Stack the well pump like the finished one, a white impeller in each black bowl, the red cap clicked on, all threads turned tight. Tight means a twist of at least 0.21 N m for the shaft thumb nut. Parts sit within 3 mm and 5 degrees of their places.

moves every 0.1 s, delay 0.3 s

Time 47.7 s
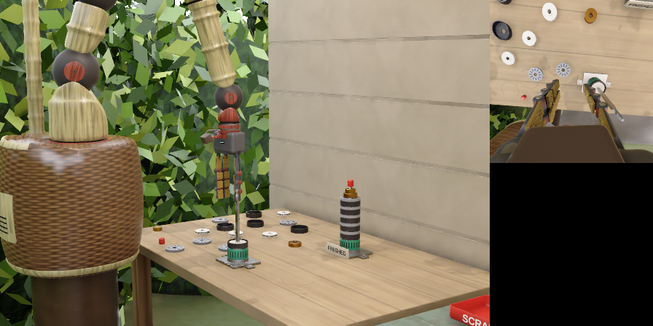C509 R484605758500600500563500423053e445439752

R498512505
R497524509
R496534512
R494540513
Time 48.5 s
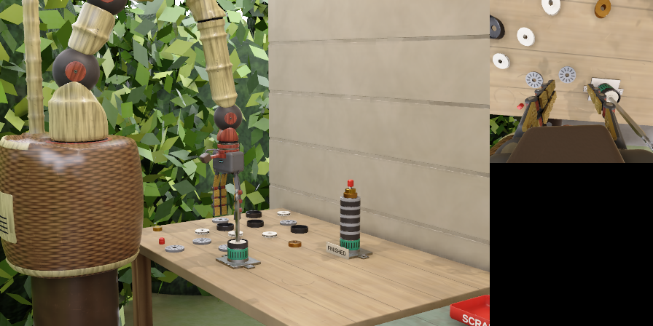C509 R482622763499600499563500423073e454450757

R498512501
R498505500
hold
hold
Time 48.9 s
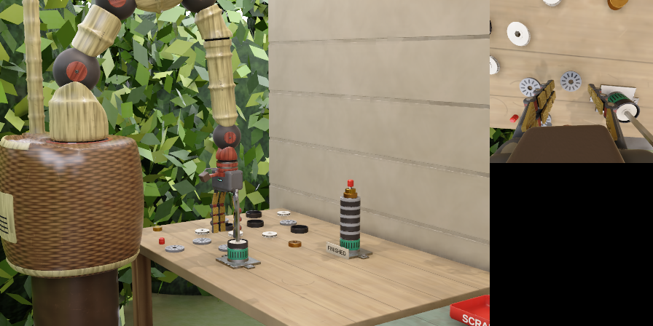C509 R482634766500600500563500423074e461462761

hold
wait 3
R500504500500498500500
R500511500500497500500
R499516500500496500500
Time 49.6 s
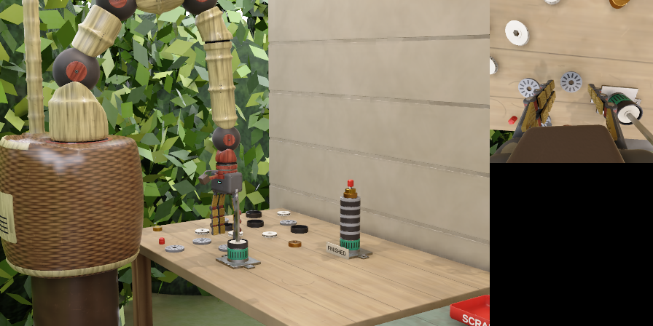C509 R482635766500600500563500423073e462464761

R499516501501495499500
R499511500
R499506500
R499502500500500500500
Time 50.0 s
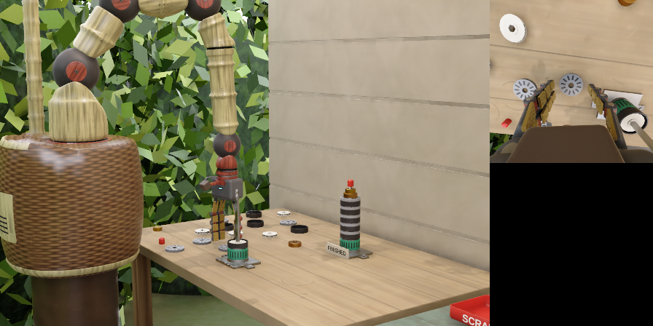C509 R482641766500600500567500426073e464468762

hold
hold
R499498500500500500479
hold
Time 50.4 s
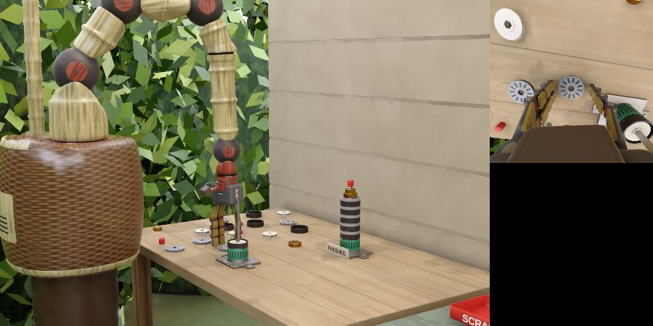C509 R482644766500600500568500427074e465472762

hold
R499499499
hold
hold
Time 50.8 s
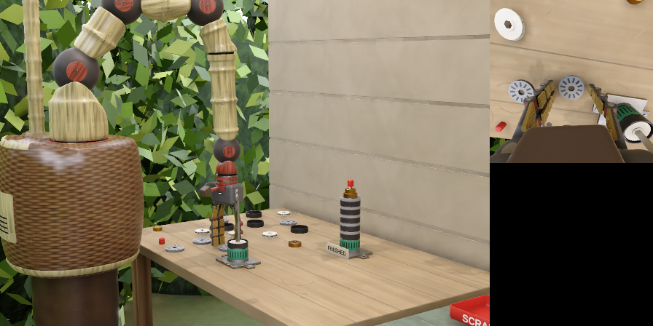C509 R482644766500600500568500427073e465472762

hold
hold
hold
hold
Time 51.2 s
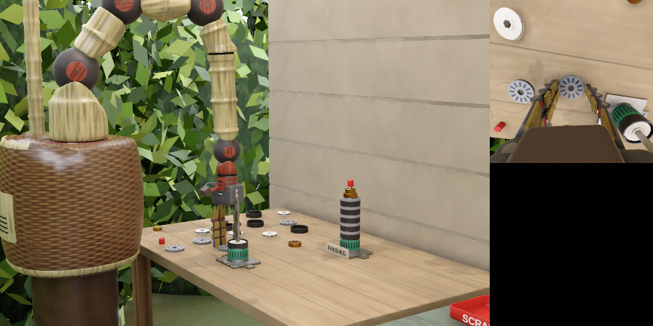C509 R482644766500600500568500427055e466472762

R499490500500500500496
R499480499
R500465496
R500454492
R502447489
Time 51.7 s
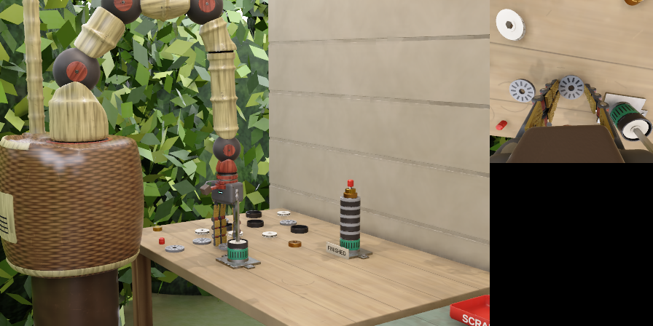C509 R482642766500600500568500427055e465471762

R501446487
R502446487
R503447485
R504449480
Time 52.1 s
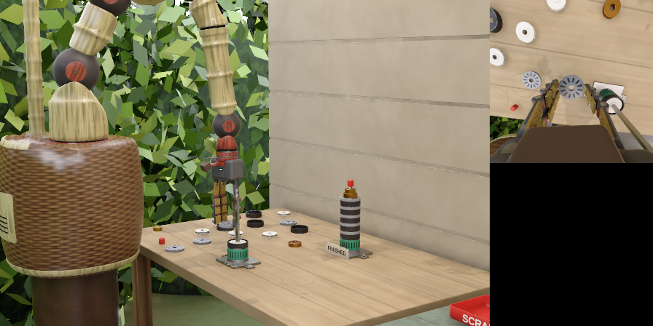C509 R482622762501600500568500427055e457455758

R505451475
R507458466500500500500
R508467459
R509478457
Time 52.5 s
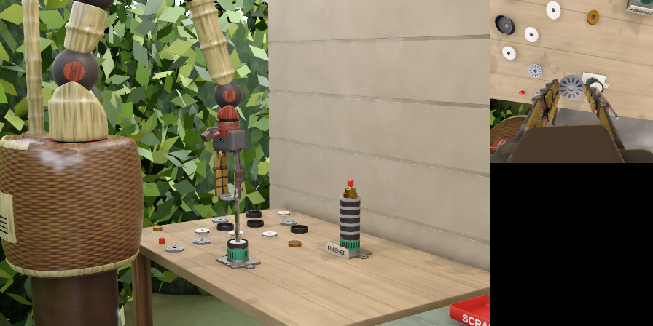C509 R484601755501600500568500427055e444437751

R509487460
R506494470
R503498481
R500499492
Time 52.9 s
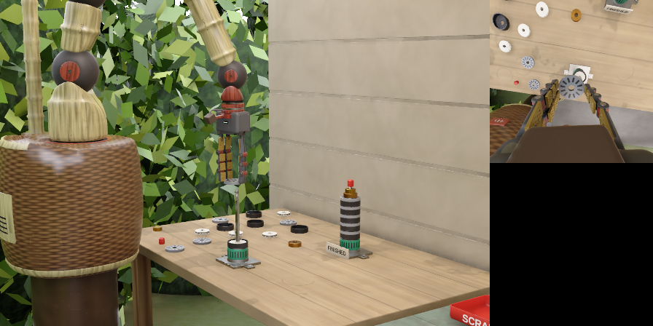C509 R488588738501600501569500427055e435429741

hold
R498498500
hold
R499499499
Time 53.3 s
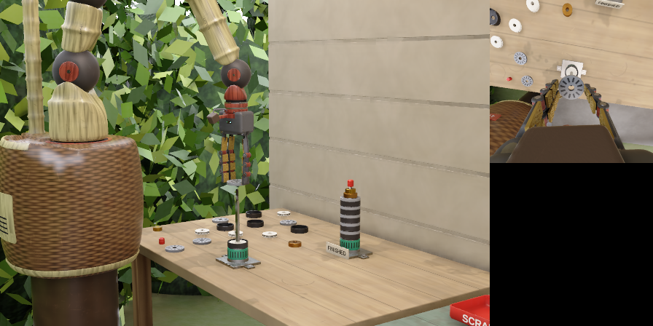C509 R489588731500600500568500427055e436429736

R499503500
R498508500
R498513501
R498516501
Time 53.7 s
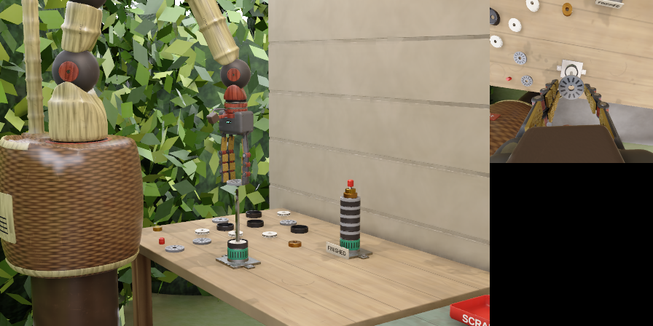C509 R489588731500600500568500427055e436429736

R498517500
R499517500
R498516500
R498515500
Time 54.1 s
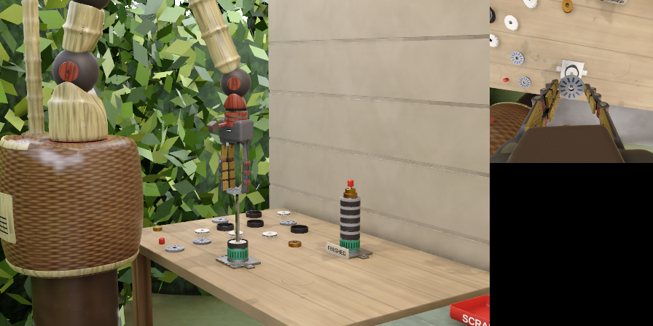C509 R489595731500600500568500427055e440432736

R498521500
R499528500
R498534501
R499535501
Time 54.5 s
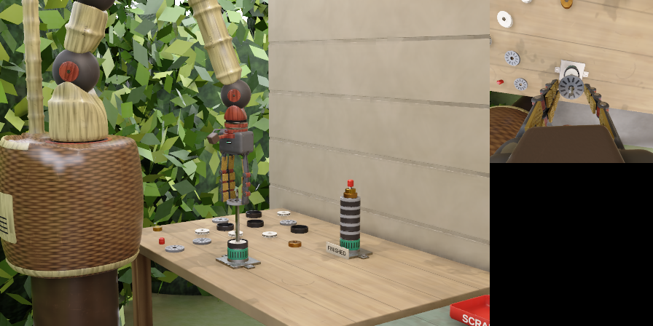C509 R489603731500600500568500427055e445437735

R498532500
R498527500
R498518500
R498510500500500499512
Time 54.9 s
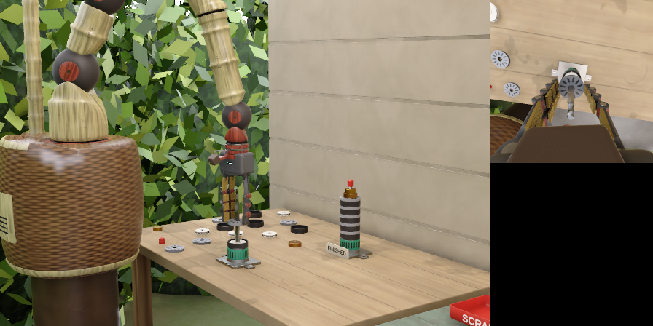C509 R489618731500600500568500427055e454448734

R497504500
hold
hold
hold
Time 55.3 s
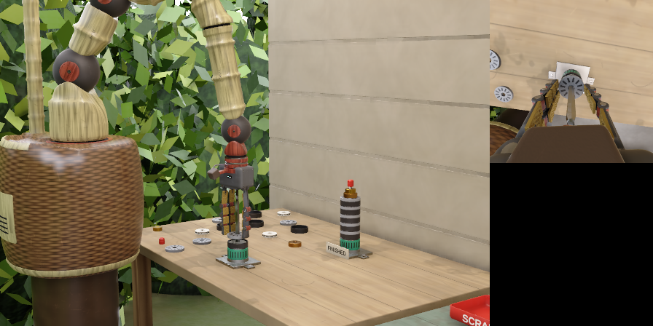C509 R489626731500600500568500427055e459456734

hold
hold
hold
R499490501
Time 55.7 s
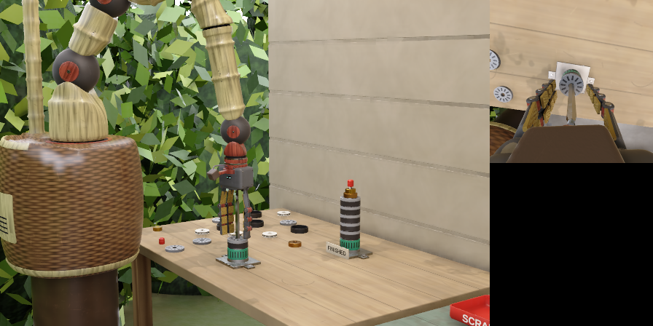C509 R489626731501600500568500427067e460456734

R499479501
R499463500
R498452500
R499445500
R498445501
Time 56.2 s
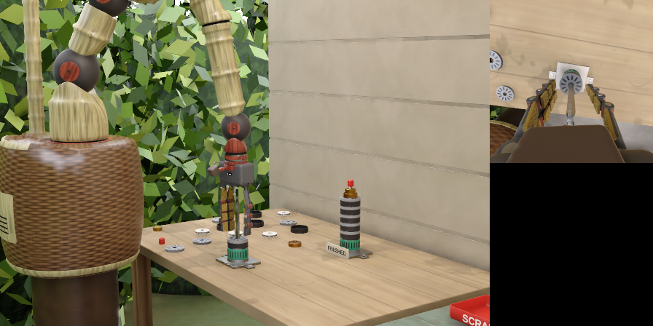C509 R489622731501600500568500427067e457453734

R498451506
R498461514
R496480527
R494497539
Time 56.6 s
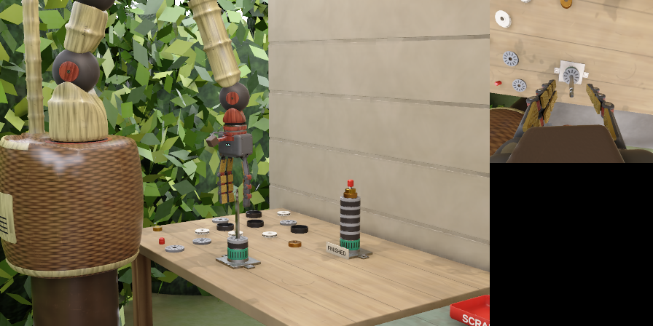C509 R489600731501600500568499427067e444437735

R493510547500500501500
R492516551
R491519552
R490519551501500500507
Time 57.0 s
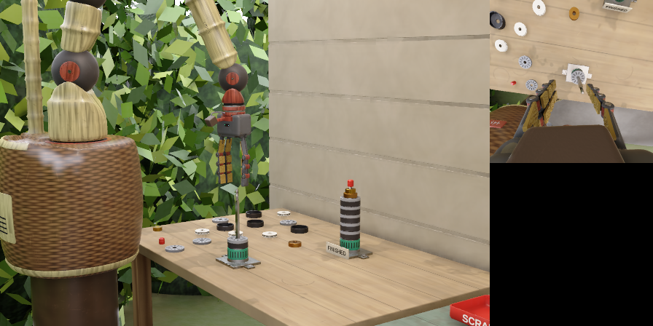C509 R488591742501600500568499427067e437430742

R491519551
R491520551
R492520551
R492519551
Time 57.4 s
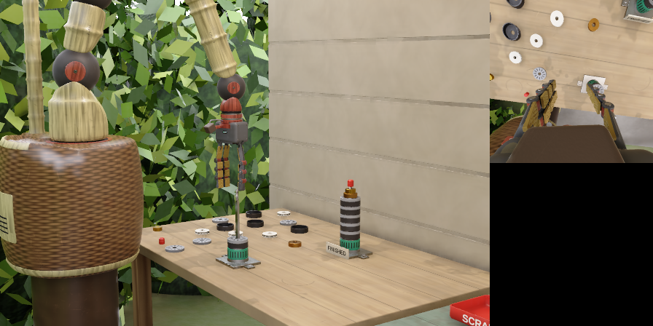C509 R485599764500600499568499427067e441435755

R492520551
R493520551
R493520551
R493520551
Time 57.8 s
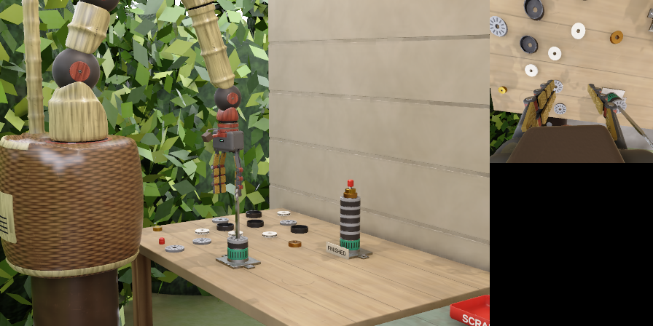C509 R482608786500600499568499427074e444442770

R493522550
R493524548
R494527540501500500500
R496528530
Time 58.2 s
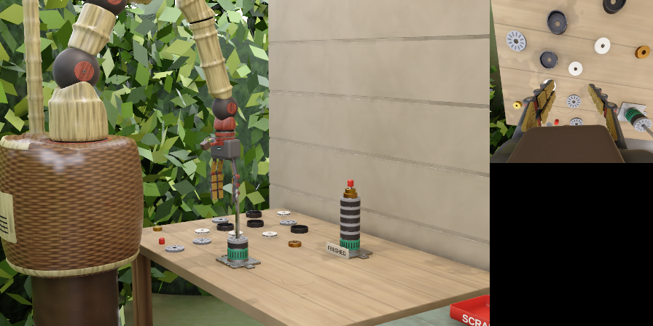C509 R479617808500600499568499427074e445451786

R497524516
R499516505
R500507499
hold
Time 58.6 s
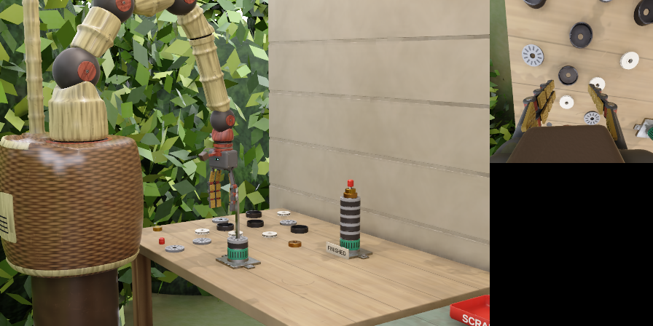C509 R477629826500600499568499427074e445463799

hold
hold
hold
hold
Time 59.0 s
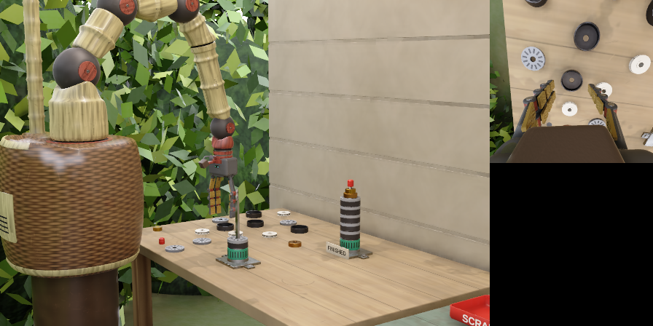C509 R477633828500600500568500427074e446467801

hold
R500498498
hold
R500498498
hold
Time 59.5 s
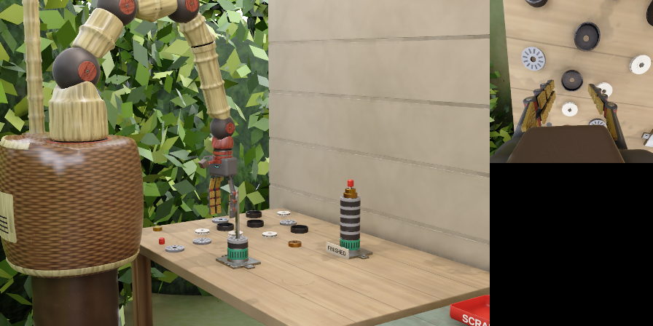C509 R477634828500600500568500427074e446467801

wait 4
R501505499500498500500
R502512500500496500500
R502517500500495500500
R502517500500496500500
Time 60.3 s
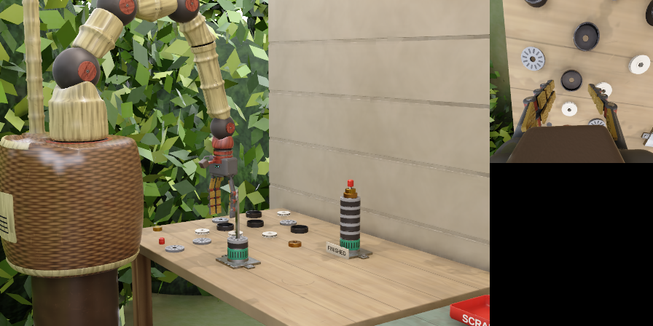C509 R477634828500600500568500427074e447467801

R501513499
R500507499501499499500
hold
hold
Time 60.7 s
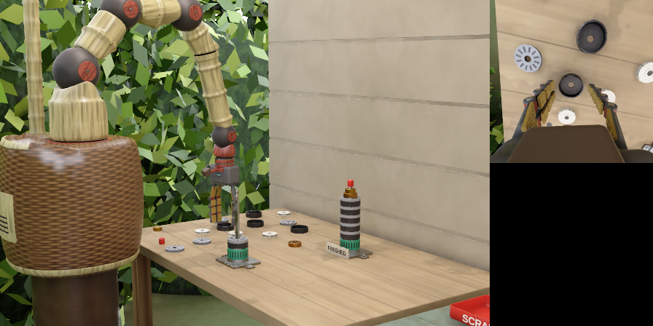C509 R478641828500600499573500431074e449474803

R500498499500500500500
R500499499500500500480
hold
hold
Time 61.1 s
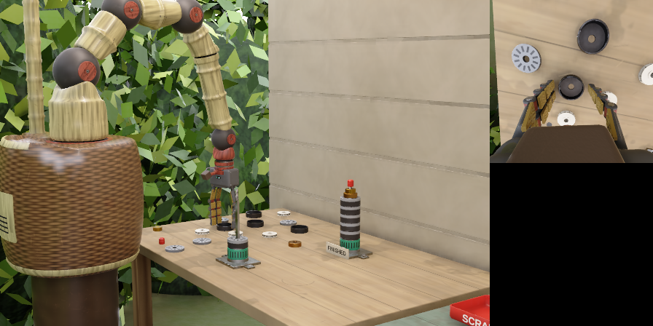C509 R478643828500600500573500432074e449475803

hold
hold
hold
hold
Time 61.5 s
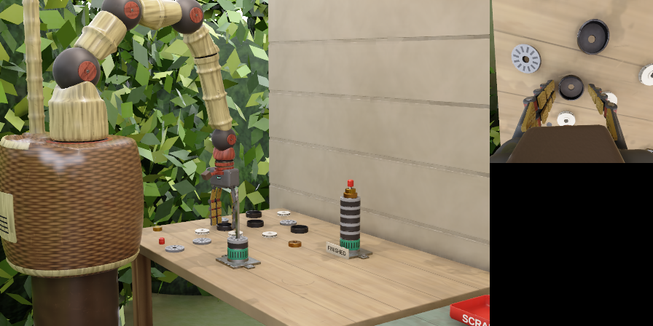C509 R478643828500600500573500432074e449476804

hold
hold
hold
R500490497500500500496
